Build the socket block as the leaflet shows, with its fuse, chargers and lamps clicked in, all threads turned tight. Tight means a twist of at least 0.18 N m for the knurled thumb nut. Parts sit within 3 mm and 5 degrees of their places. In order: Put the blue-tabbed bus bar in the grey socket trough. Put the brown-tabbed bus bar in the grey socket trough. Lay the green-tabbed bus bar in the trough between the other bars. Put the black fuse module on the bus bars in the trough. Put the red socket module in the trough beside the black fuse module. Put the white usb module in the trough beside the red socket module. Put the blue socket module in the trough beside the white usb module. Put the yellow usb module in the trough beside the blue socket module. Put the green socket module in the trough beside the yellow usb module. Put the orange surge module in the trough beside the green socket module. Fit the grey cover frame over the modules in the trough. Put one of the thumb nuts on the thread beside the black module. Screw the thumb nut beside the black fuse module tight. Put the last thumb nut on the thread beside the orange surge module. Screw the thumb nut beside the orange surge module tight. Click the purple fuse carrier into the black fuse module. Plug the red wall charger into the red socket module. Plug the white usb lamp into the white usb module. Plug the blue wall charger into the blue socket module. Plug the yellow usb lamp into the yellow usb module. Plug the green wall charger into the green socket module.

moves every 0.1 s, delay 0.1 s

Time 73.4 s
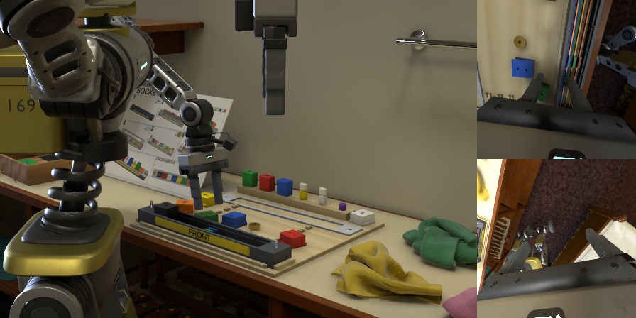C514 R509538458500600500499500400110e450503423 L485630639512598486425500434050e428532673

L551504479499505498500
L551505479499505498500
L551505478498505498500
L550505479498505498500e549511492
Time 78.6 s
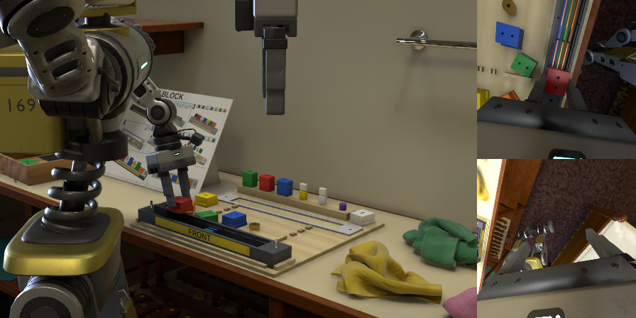C514 R509539458500600500499500400110e450503423 L465630643519597482432499426038e410522665

L500512500
L500506500
L500502500
hold
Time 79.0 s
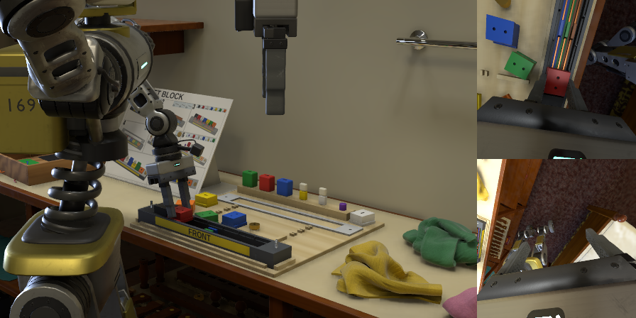C514 R509539458500600500499500400110e450503423 L465635643519597482432500426038e413526667

hold
L500500500500500500512
hold
hold
hold
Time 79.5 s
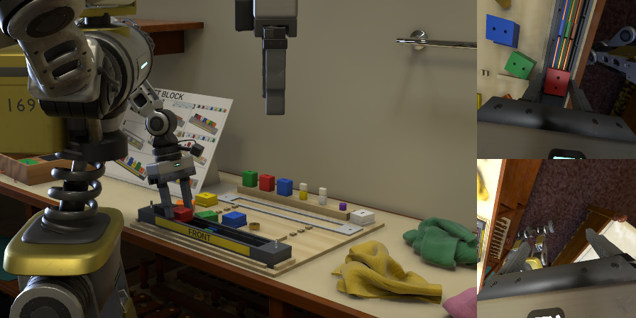C514 R509539458500600500499500400110e450503423 L465635643519597482432500426050e413526667

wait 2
L500496500
L500492500e493496496
L500489500
L501488500
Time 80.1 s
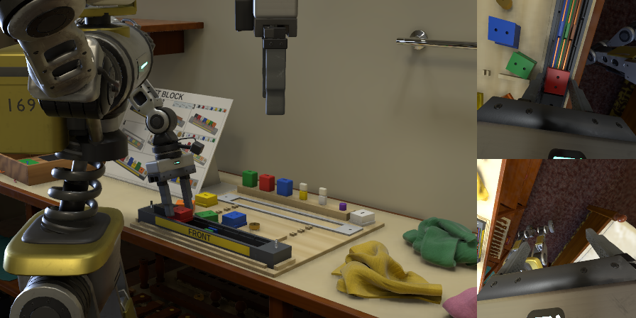C514 R509539458500600500499500400110e450503423 L465634643519597482432500426050e411525666

L507490501500498500500
L516493502500494500494
L532495504500489500500
L545497506500484500500e518521513
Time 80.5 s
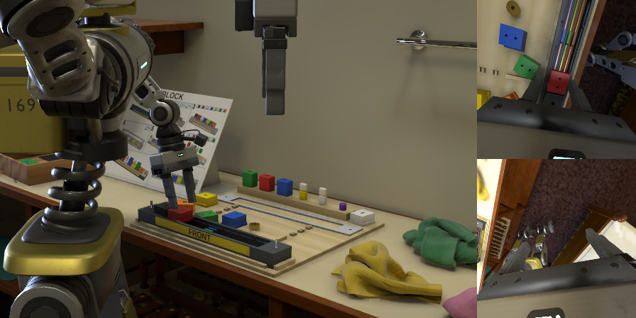C514 R509539458500600500499500400110e450503423 L470629644520597484437500422044e412525667

L552499508500482500500e527525515
L554500508500481500500
L554500508500481500500
L554501508500480499500
